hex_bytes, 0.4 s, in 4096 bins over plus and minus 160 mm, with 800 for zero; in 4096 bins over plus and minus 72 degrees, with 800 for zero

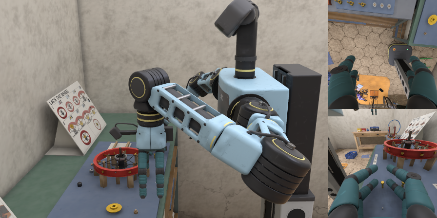R -54 630 1413, -9 20 -98, -100 0 9, 17, tips 19 -17 131, 19 17 131, -19 17 131, -19 -17 131. L -34 390 719, 0 100 0, 0 0 100, 112, tips 19 66 131, 19 -66 131, -19 -66 131, -19 66 131. Base. Camera 683, -1 30 95, 100 2 0

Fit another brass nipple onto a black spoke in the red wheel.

800800800800800800F0A8008468008007B28018007C180180084E801800800800800800800000800800800800800800800800800800800800800800800
